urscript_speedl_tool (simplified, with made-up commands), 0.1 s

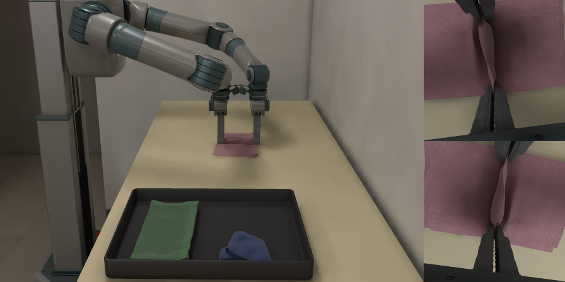R 30 637 1849, 0 100 0, -3 0 -100, 5. L 167 638 1845, 0 100 0, 3 0 100, 3. Base. Camera 653, 0 33 95, 100 1 0

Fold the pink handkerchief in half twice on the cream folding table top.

right: speedl(in_tool([0.000, 0.001, 0.014, 0.00, 0.00, 0.00]), a=5)
right: rq_move(242)
left: speedl(in_tool([0.000, -0.001, 0.010, 0.00, 0.00, 0.00]), a=5)
left: rq_move(245)
set_base([0.000, 0.000, 0.00])
